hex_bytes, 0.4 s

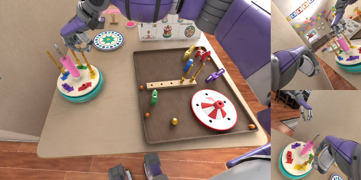R -210 290 345, -9 100 2, -99 -9 9, 0, tips 18 35 106, 19 53 108, 7 45 64, -10 42 56. L -472 296 207, 10 87 49, -17 50 -85, 10, tips 15 -34 125, 21 -60 126, 4 -59 125, -12 -60 122. Base. Head -18 59. Camera 1205, 0 86 51, 100 0 0

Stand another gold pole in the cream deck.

8027FE821800800800FFF800800800800800800800800800800800800800800800800800800E41800800800800800800800800800800800800800800800800800
